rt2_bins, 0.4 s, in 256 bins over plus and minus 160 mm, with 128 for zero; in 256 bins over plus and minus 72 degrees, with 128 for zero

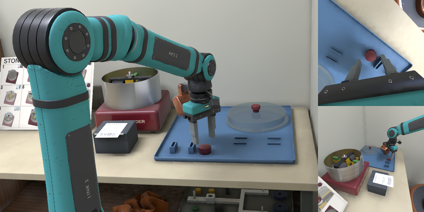R 452 -380 818, 0 0 -100, -43 90 0, 56. Camera -726 -94 1369, 93 -12 -34, -17 -98 -11

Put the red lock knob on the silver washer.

0 127 128 106 127 128 129 126
